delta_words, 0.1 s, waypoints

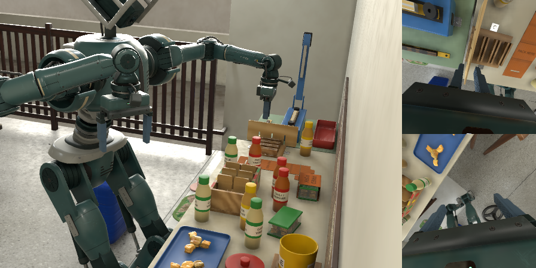R -166 444 1120, -1 100 0, -80 -1 -60, 110. L 287 579 1822, 0 100 0, -29 0 -96, 24. Base. Camera 703, 2 35 94, 100 -5 0

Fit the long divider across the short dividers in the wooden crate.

R away 1 ccw 1 L left 2 down 36 near 2 tipaway 0 B500500500
